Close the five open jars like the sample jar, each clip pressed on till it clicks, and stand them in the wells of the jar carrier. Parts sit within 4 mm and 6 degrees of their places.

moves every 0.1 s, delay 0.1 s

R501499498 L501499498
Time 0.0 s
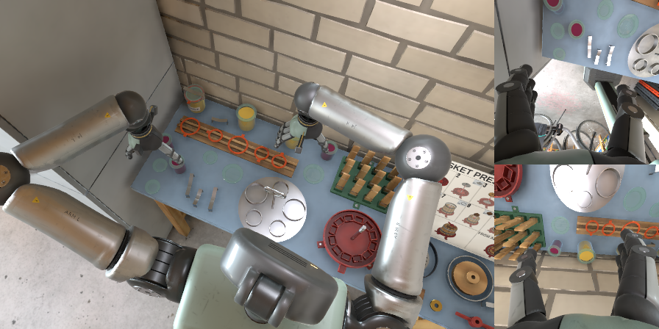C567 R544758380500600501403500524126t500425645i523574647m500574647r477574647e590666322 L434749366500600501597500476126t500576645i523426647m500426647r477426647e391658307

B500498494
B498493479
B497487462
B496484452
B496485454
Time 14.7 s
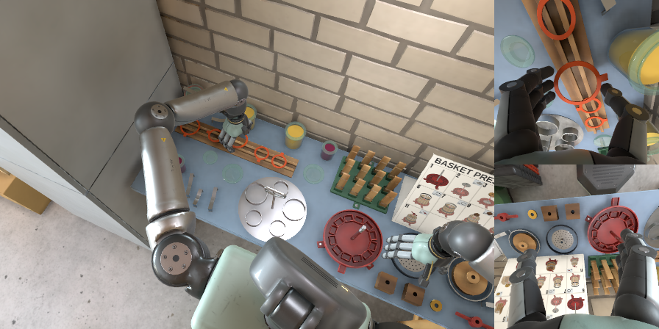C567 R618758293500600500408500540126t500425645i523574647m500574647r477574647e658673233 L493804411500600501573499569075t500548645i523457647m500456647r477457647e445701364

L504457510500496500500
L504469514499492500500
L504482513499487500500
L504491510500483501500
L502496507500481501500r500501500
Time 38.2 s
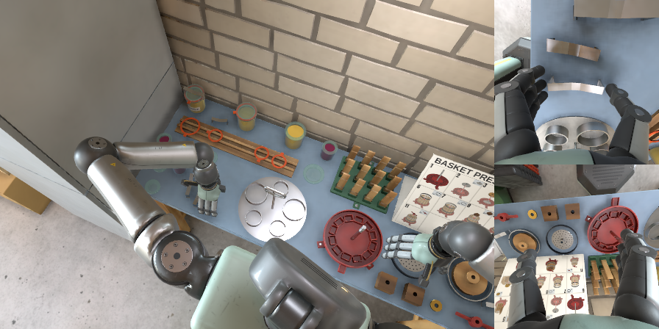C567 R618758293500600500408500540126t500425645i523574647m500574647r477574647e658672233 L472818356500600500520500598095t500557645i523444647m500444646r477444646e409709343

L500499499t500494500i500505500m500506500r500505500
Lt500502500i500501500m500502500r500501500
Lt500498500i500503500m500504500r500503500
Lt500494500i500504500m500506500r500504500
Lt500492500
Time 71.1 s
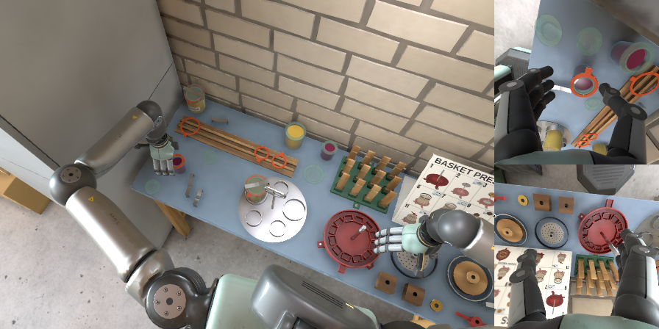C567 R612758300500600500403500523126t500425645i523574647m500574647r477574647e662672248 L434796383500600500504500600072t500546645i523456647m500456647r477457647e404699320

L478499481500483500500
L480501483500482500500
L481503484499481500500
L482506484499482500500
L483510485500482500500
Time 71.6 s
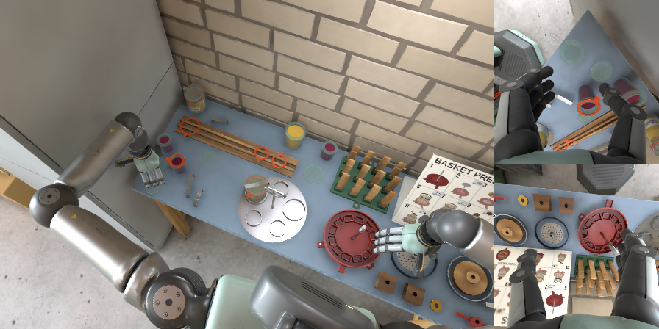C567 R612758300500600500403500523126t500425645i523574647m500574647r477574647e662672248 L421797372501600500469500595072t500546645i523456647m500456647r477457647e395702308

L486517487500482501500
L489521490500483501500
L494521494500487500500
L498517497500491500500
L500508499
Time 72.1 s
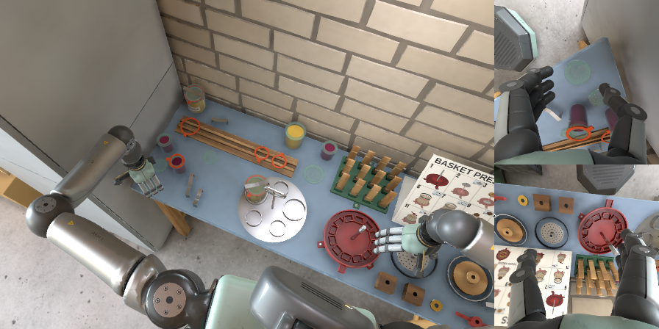C567 R612758300500600500403500523126t500425645i523574647m500574647r477574647e662672248 L415807367500600500443500582072t500546645i523456647m500456647r477457647e392705304

L500502499
L501499499501500500500
hold
hold
L500507499e502498504
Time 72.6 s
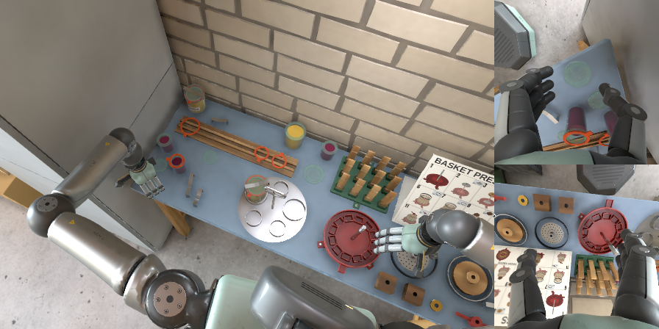C567 R612758300500600500403500523126t500425645i523574647m500574647r477574647e662672248 L415808367500600500441500581072t500546645i523456647m500456647r477457647e392706304

L500515500
L500519500
L500520499
L500516499
L500510499
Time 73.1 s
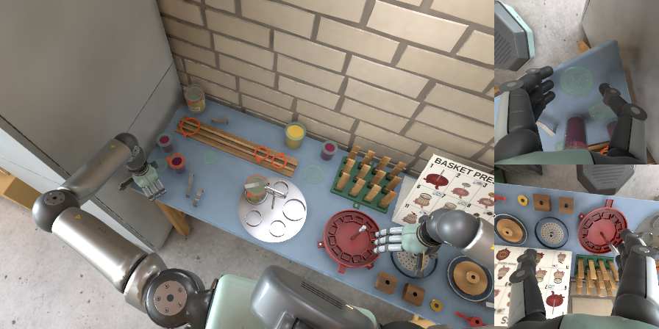C567 R612758300500600500403500523126t500425645i523574647m500574647r477574647e662672248 L415817367500600500441500581072t500546645i523456647m500456647r477457647e394707307

L500504498
hold
L501499499
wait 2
L500499499
Lt500497500i500503500m500504500r500503500
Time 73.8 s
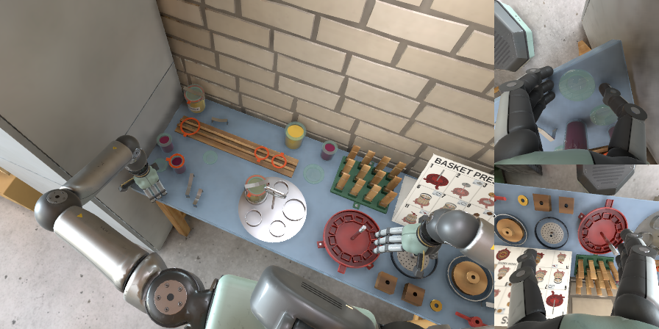C567 R612758300500600500403500523126t500425645i523574647m500574647r477574647e662672248 L415819367500600500441500581072t500546645i523456647m500456647r477457647e395708308

Lt500494500i500507500m500507500r500507500
Lt500491500i500510500m500510500r500510500
Lt500489500i500511500m500511500r500512500
Lt500489500i500512500m500512500r500512500
Lt500488499i500505500m500506500r500505500
Lt500501500i500506500m500499500r500505500
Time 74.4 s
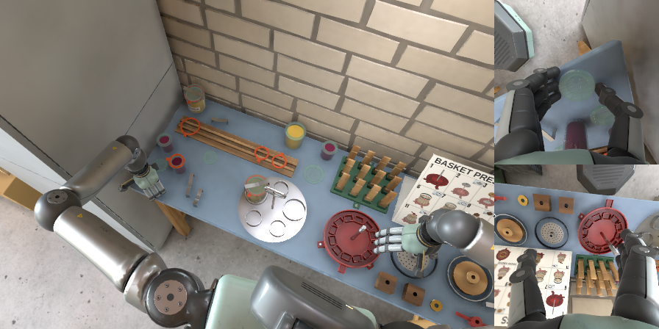C567 R612758300500600500403500523126t500425645i523574647m500574647r477574647e662672248 L415819367500600500441500581054t500537646i523468647m500465647r477469647e395708308

Lt500496499i500501499m500503499r500502499
Lt500491498i500505499m500508499r500505499
Lt500483496i500506498m500512498r500507498
Lt500482495i500507498m500512498r500507498
Lt500482495i500507498m500513497r500508498
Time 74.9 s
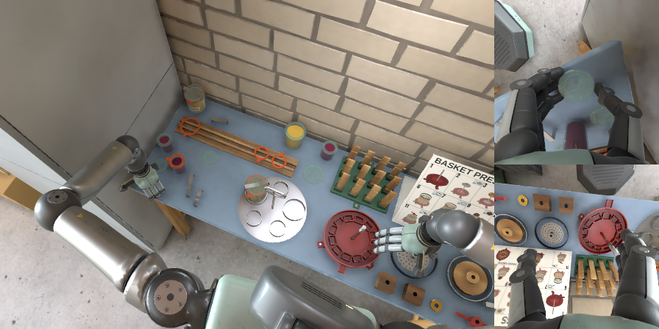C567 R612758300500600500403500523126t500425645i523574647m500574647r477574647e662672248 L415819367500600500441500581053t500535645i523472646m500465647r477473647e395708308

Lt500483496m500513498
Lm500514498
L501495499
L501488499
L501479500500502500500
L503471501500506500500
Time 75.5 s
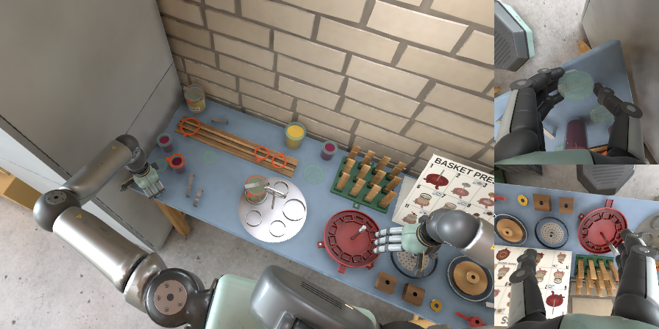C567 R612758300500600500403500523126t500425645i523574647m500574647r477574647e662672248 L415817367500600500441500581052t500534645i523473646m500465647r477473646e394707307

L508467504500510500500
L514466510500514500500
L519471513499517500500
L522477516500518500500e513487518
L524482517500518500500
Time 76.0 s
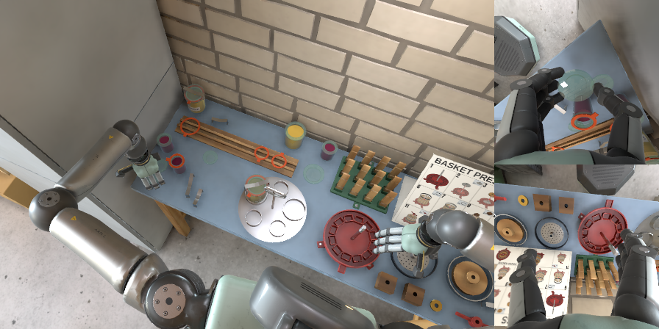C567 R612757300500600500403500523126t500425645i523574647m500574647r477574647e662672248 L419803371500600500456500590052t500534645i523473646m500465647r477473646e395703308

L525485518500518500500
L526488519500517500500
L526491519500515500500
L523493517500512500500
L519494512500508500500
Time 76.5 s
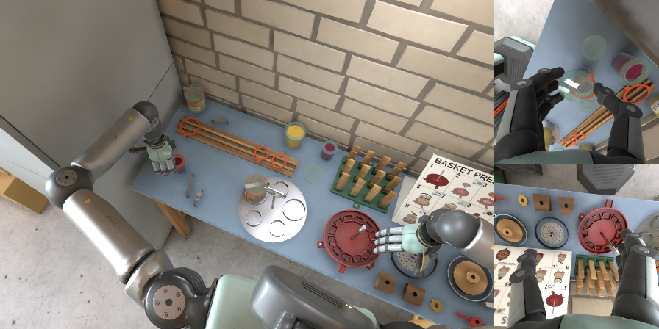C567 R612758300500600500403500523126t500425645i523574647m500574647r477574647e662672248 L433794382500600500491500600052t500534645i523473646m500465647r477473646e404698320

L512495507500504500500
hold
hold
L499499498501500500500
L500499499
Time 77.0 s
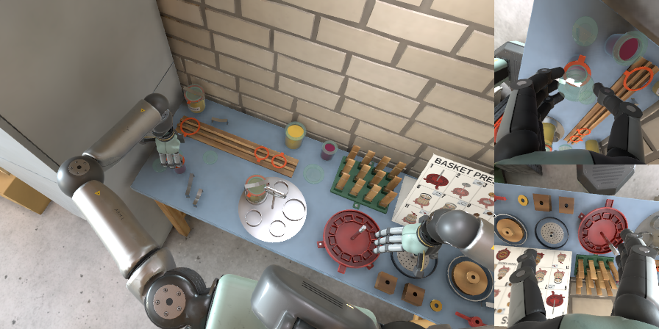C567 R612758300500600500403500523126t500425645i523574647m500574647r477574647e662672248 L438793387500600499498501600052t500534645i523473646m500465647r477473646e409697324

hold
L500502500
L499506500
L499511499
L500513499
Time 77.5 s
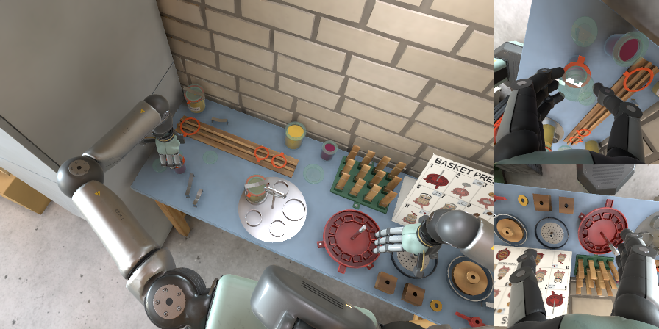C567 R612758300500600500403500523126t500425645i523574647m500574647r477574647e662672248 L438794387500600500499500600052t500534645i523473646m500465647r477473646e409698324

L500514499
L500512499
L500510498
L500507499
L500503499
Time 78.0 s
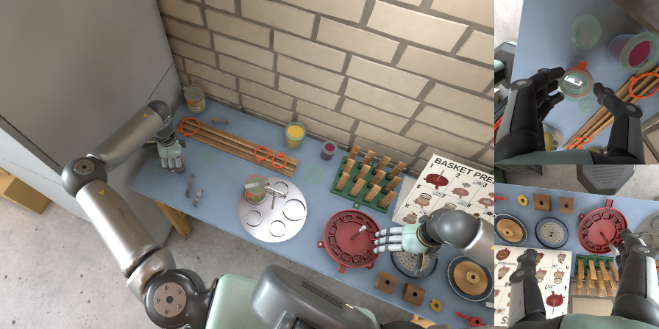C567 R612758300500600500403500523126t500425645i523574647m500574647r477574647e662672248 L438802387500600500499500600052t500534645i523473646m500465647r477473646e410701325

hold
hold
Lt500487498i500505499m500511498r500506499
Lt500496500i500502500m500504500r500502500
Lt500501500i500499500m500499500r500499500
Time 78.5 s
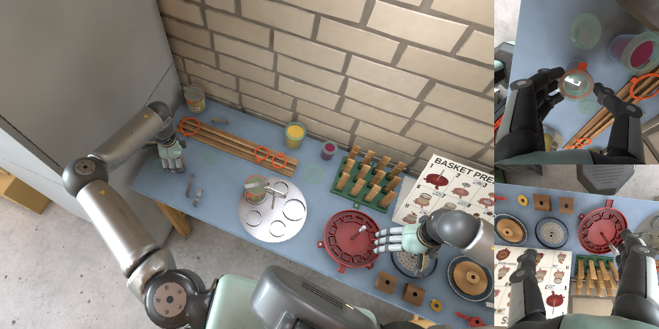C567 R612758300500600500403500523126t500425645i523574647m500574647r477574647e662672248 L438803387500600500499500600052t500535645i523473646m500465647r477473646e410701325

hold
Li500499500m500499500r500499500
Lt500500499i500499500m500499500r500499500
Lt500502500i500497500m500497500r500497500
Lt500507500i500490500m500493500r500490500
Lt500511500i500485500m500491500r500484500
Lt500512500i500485500m500489500r500484500
Lt500508500i500489500m500493500
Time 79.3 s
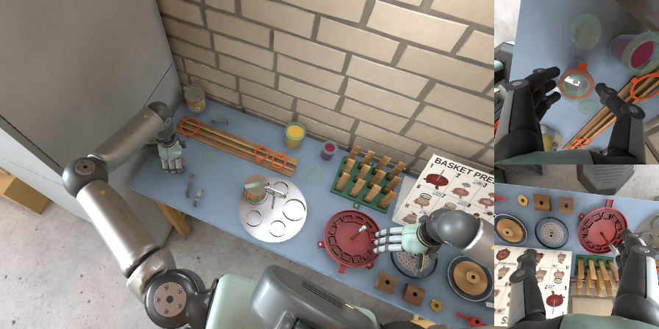C567 R612758300500600500403500523126t500425645i523574647m500574647r477574647e662672248 L438803387500600500499500600066t500541645i523464646m500458647r477464647e410701325

Lt500504500
L500498499t500501500m500500499
L500492499m500502499
L501484498m500502500
L506478490500502500500m500501500
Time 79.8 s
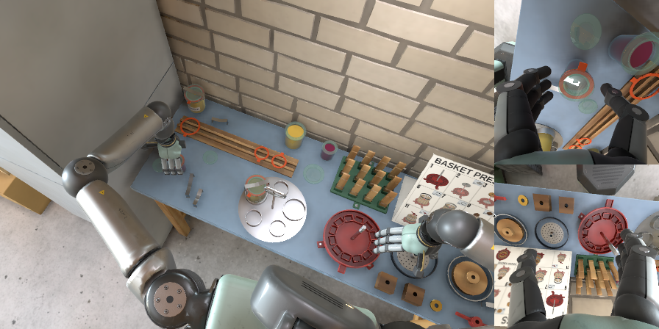C567 R612758300500600500403500523126t500425645i523574647m500574647r477574647e662672248 L438802387500600500499500600079t500548645i523453646m500452646r477453646e409701325

L512477481500504500500e494488493
L519487468500507500500
L525498458500509500500
L528507454499511500500
L527514456499512500500
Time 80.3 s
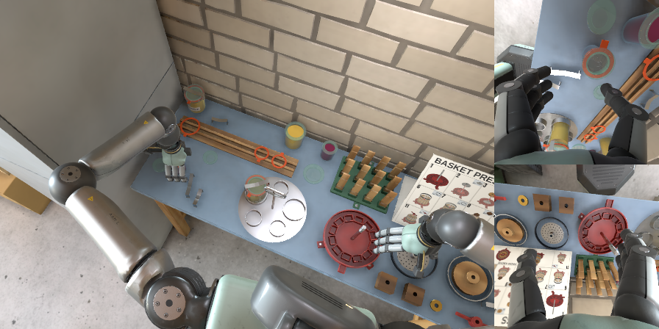C567 R612758300500600500403500523126t500425645i523574647m500574647r477574647e662673247 L445794377500600501506499600078t500548645i523453646m500453647r477453646e404697320

L523518464500510500500
L518520471500507499500
L511519482499504499500
L504516491499503500500
L501509496
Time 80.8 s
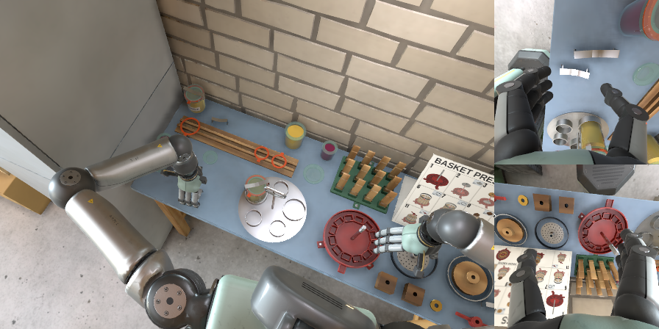C567 R612758300500600500403500523126t500425645i523574647m500574647r477574647e662673248 L458803358500600500523500597078t500548645i523453646m500453647r477453646e404701319

hold
hold
L500499499
L500501499
L499508499501503500500
